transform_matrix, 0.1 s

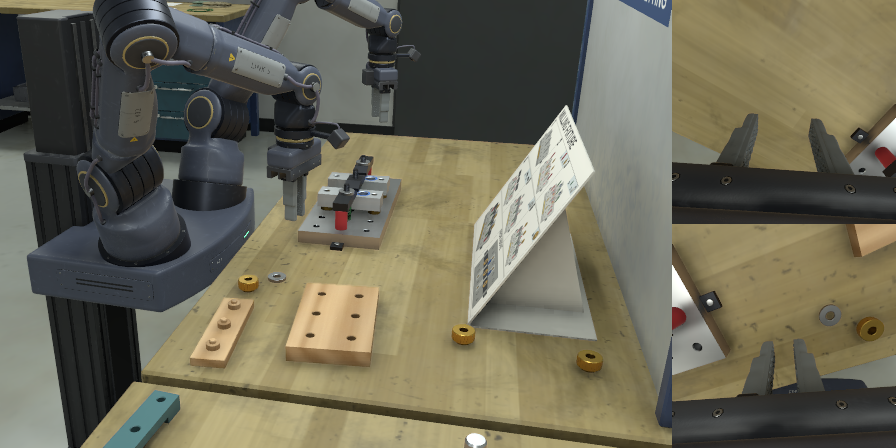R 336 -106 103, -1 0 -100, -20 -98 1, 18. L 361 518 133, 0 0 -100, 50 -87 0, 49. Base. Camera 695 -1230 559, -23 90 -38, 97 25 1
right matrix: 0.980 -0.197 -0.005 0.336 -0.197 -0.980 -0.004 -0.106 -0.005 0.005 -1.000 0.103; gripper: 0.018
left matrix: 0.866 0.500 -0.003 0.361 0.500 -0.866 0.002 0.518 -0.002 -0.003 -1.000 0.133; gripper: 0.049
base: 0.000 0.000 0.000

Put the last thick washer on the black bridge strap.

right matrix: 0.984 -0.180 -0.006 0.335 -0.180 -0.984 -0.005 -0.111 -0.005 0.006 -1.000 0.097
left matrix: 0.866 0.500 -0.003 0.361 0.500 -0.866 0.001 0.518 -0.002 -0.002 -1.000 0.133
